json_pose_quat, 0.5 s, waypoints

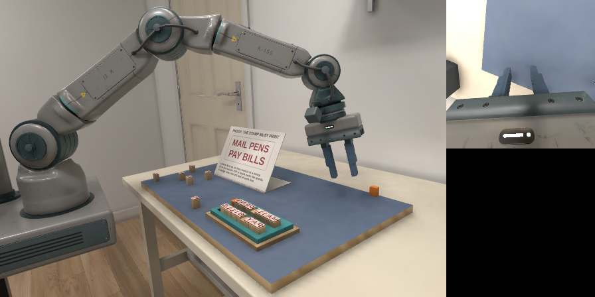R 633 -387 87, 11 -20 -97, -44 87 -23, 33. Base. Camera 109 -812 299, 46 86 -22, 87 -48 -7
{"arm": {"position": [0.633, -0.387, 0.087], "rotation": [0.030, -0.231, 0.966, -0.113], "gripper": 0.033}, "base": [0.000, 0.000, 0.000]}

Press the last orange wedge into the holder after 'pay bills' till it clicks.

{"arm": {"position": [0.699, -0.412, 0.072], "rotation": [0.017, -0.082, 0.985, -0.150]}}
